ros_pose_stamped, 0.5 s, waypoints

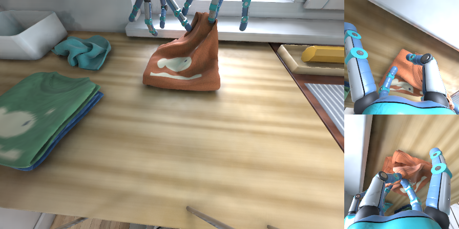R 521 -101 118, 4 7 -100, -91 41 -1, 0, tips 0 -8 120, 76 0 122, 0 5 119, -75 0 122. L 578 42 76, 4 -5 -100, 91 -42 6, 30, tips 0 22 123, 96 0 109, 0 -22 124, -97 0 108. Base. Head 0 56. Camera 148 0 240, 56 0 -83, 0 -100 0
right_pose: {position: {x: 0.5207, y: -0.1010, z: 0.1184}, orientation: {x: -0.542, y: 0.839, z: 0.016, w: 0.035}}
right_gripper: {position: 0.0000}
right_thumb: {thumb_x: 0.0000, thumb_y: -0.0083, thumb_z: 0.1201}
right_index: {index_x: 0.0756, index_y: 0.0000, index_z: 0.1216}
right_middle: {middle_x: 0.0000, middle_y: 0.0050, middle_z: 0.1186}
right_ring: {ring_x: -0.0751, ring_y: 0.0000, ring_z: 0.1223}
left_pose: {position: {x: 0.5777, y: 0.0423, z: 0.0756}, orientation: {x: 0.842, y: 0.538, z: 0.005, w: 0.032}}
left_gripper: {position: 0.0305}
left_thumb: {thumb_x: 0.0000, thumb_y: 0.0220, thumb_z: 0.1228}
left_index: {index_x: 0.0963, index_y: 0.0000, index_z: 0.1085}
left_middle: {middle_x: 0.0000, middle_y: -0.0219, middle_z: 0.1235}
left_ring: {ring_x: -0.0972, ring_y: 0.0000, ring_z: 0.1077}
base: {forward: 0.0000, left: 0.0000, turn_left: 0.000}
head: {pan: 0.002, tilt: 0.979}

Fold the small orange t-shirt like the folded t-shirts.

right_pose: {position: {x: 0.5320, y: -0.1026, z: 0.1131}, orientation: {x: -0.547, y: 0.836, z: 0.016, w: 0.036}}
right_thumb: {thumb_x: 0.0000, thumb_y: 0.0154, thumb_z: 0.1011}
right_index: {index_x: 0.0757, index_y: 0.0000, index_z: 0.1215}
right_middle: {middle_x: 0.0000, middle_y: -0.0248, middle_z: 0.0896}
right_ring: {ring_x: -0.0754, ring_y: 0.0000, ring_z: 0.1221}
left_pose: {position: {x: 0.5720, y: 0.0420, z: 0.0737}, orientation: {x: 0.835, y: 0.550, z: -0.001, w: 0.024}}
left_gripper: {position: 0.0282}
left_thumb: {thumb_x: 0.0000, thumb_y: 0.0209, thumb_z: 0.1233}
left_index: {index_x: 0.0962, index_y: 0.0000, index_z: 0.1086}
left_middle: {middle_x: 0.0000, middle_y: -0.0209, middle_z: 0.1225}
left_ring: {ring_x: -0.0962, ring_y: 0.0000, ring_z: 0.1087}
base: {forward: 0.0003, left: 0.0000, turn_left: 0.000}
